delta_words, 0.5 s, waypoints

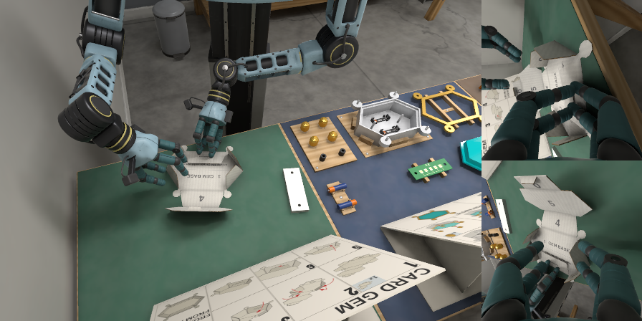R -155 565 359, 50 87 6, -86 50 -11, 50, tips 19 -34 134, 19 32 134, -19 32 134, -19 -32 133. L -90 625 460, -26 55 -80, 17 84 52, 0, tips 19 19 130, 19 9 116, -19 9 116, -19 17 130. Base. Camera 654, 1 82 57, 100 -2 0

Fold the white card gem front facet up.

R right 0 tipaway 0 open 61t500440479i500562479m500563479r500438480 L down 2 tipaway 0t500502501i500500500m500501499r500502501 B500500500
